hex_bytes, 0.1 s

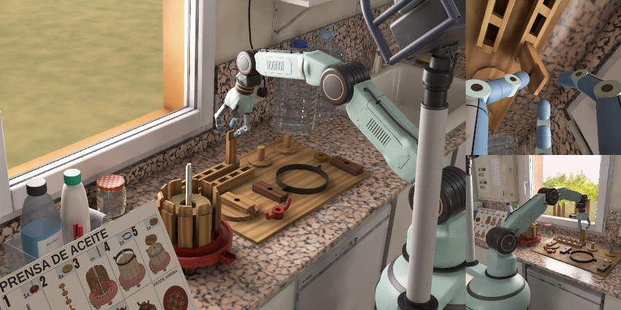R 29 898 1964, -23 96 19, -70 -30 65, 40, tips 0 -28 146, 24 14 146, -24 14 146. Base. Camera 1060, 2 45 89, 100 -4 0

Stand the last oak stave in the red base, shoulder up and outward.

8027ED844800800800B86800800800800800800800800800800800800
